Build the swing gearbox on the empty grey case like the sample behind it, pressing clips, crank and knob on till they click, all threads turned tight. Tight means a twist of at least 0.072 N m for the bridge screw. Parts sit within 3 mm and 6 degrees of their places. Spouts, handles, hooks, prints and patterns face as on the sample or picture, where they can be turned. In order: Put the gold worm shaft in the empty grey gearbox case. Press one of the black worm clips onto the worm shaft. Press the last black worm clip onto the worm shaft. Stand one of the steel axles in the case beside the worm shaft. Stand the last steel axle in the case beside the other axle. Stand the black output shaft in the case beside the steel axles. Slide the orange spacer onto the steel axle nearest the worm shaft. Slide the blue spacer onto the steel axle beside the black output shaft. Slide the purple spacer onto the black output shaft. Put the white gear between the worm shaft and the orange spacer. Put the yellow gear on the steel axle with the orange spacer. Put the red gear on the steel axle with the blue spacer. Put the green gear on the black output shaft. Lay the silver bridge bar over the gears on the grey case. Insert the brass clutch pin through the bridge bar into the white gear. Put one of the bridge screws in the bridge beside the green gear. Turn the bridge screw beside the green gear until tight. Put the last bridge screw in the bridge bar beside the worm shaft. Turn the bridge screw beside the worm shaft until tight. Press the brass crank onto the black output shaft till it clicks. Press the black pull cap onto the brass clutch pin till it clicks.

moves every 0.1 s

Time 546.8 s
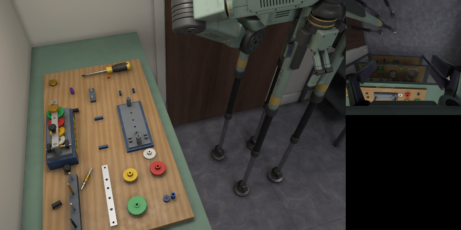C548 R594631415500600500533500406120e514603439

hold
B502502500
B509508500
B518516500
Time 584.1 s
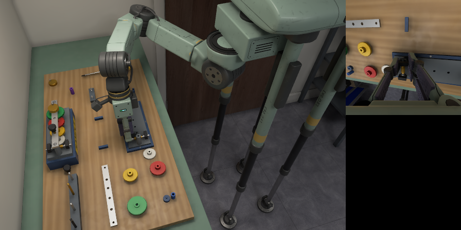C548 R466681396505598482472519594024e473639495

R501501497503500500500
R501500496506500502500
R501500497509500503500
R501501497511500503500
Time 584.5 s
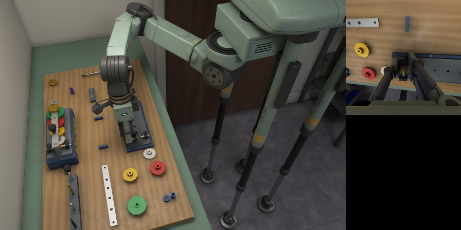C548 R467681394503599490472511595024e470634490

R500502498511500503500
R500502499507500502500
R500502500
hold
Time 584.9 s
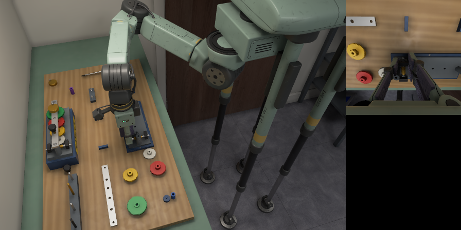C548 R467682394500600501471499596024e468629484

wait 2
R500502500
R500504500
R500506500
R500509500
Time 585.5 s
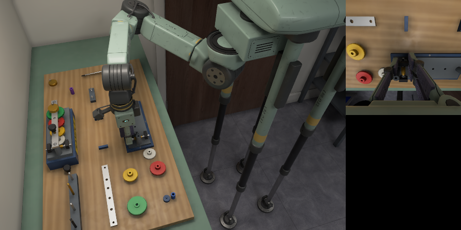C548 R467682394500600500471500596024e468629484

R500511500
R500513500
R500514500
R500516500
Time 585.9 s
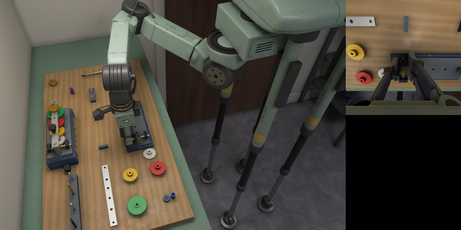C548 R467682394500600500471500596024e468629484

R500517500
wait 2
R500509500
R500503500
R500501500
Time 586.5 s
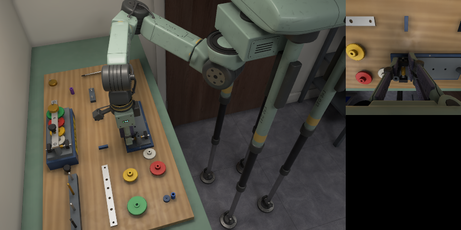C548 R467683394500600500471500596024e468629484

R500500500500500500510
R500500500500500500507
hold
R500500500
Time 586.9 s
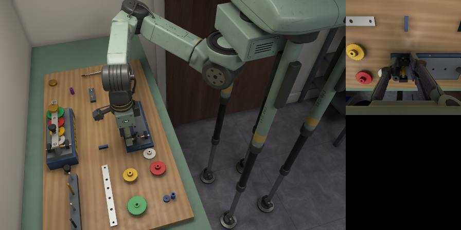C548 R467683394500600500471500596031e468629484

R500499500
R500494500
R500487500
R499478499e500495498
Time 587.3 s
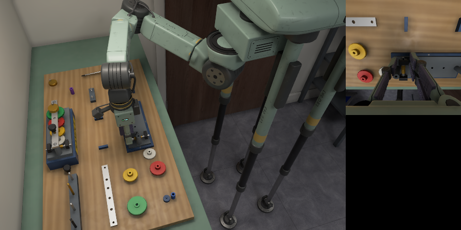C548 R467681394500600500471500596031e468628484

R497475497500500500487e500492496
R491482492
R485491485
R476497476
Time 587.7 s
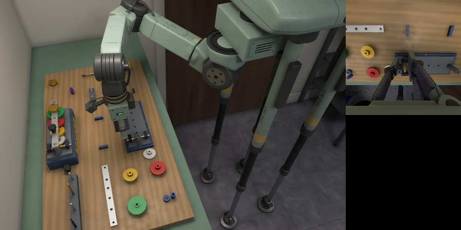C548 R464672391500600500471500596018e467625480

R468500469
R463500463
R460500460
R459501460
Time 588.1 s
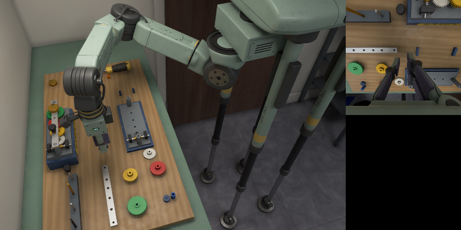C548 R449672376501600501471500596018e461624464

R461501461
R466501466
R471501471
R480501481
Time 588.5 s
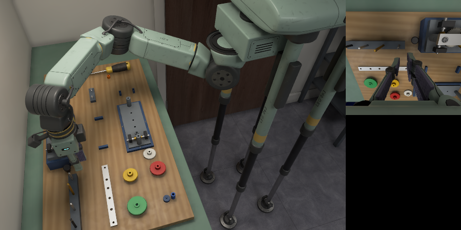C548 R435672362501600501471499596018e458625447

R488500488
R494500494
hold
R500501500
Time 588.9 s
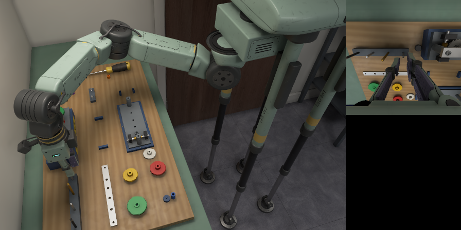C548 R431672358500600500472500596018e458625443

hold
hold
R500503500
R500507500
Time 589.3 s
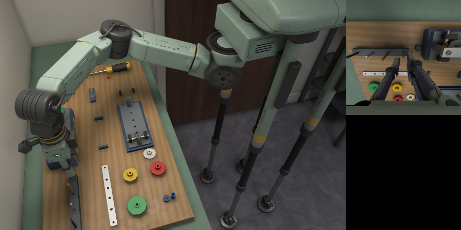C548 R432672358500600500471500596018e458625443

R500513500
R500516500499500500500
R500515500
R500510500
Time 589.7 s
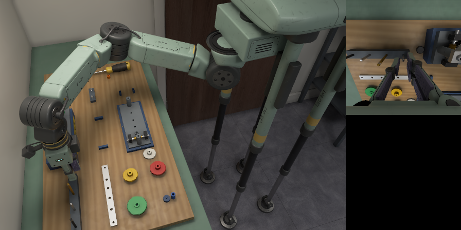C548 R432678358500600499471501596018e457628445

R500506500
R500503500500500500482
hold
hold
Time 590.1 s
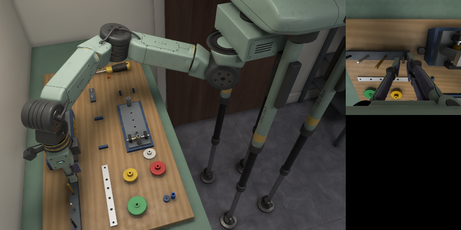C548 R432680358500600499471501596013e457629445

hold
hold
hold
hold
